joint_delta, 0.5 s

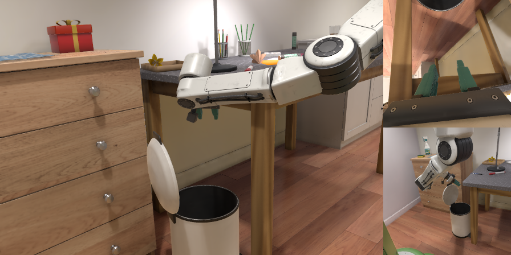R joints -113 54 79 62 -99 -70 83, 614 493 661, 68 -23 -69, 33 94 1, 40. Torso joints 249. Camera -389 649 919, 95 -10 -28, -12 -99 -5

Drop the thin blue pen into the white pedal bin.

R592622475496414354545500 T501
